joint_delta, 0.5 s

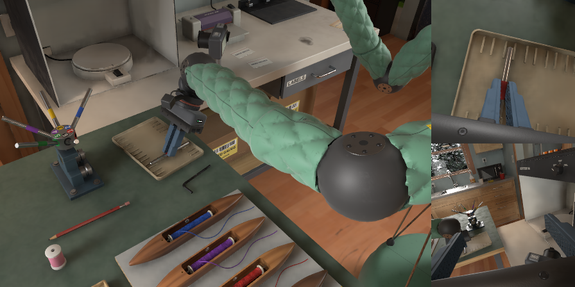R joints 5 30 30 135 -116 62 -11, 641 -461 322, 93 36 -7, 36 -93 2, 110. L joints 79 13 -95 79 -127 91 111, 905 -51 19, 38 33 -87, 66 -75 0, 9. Torso joints 642. Camera 807 681 643, -2 -77 -64, -100 2 0

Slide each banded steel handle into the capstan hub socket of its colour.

L514509512511511502482491
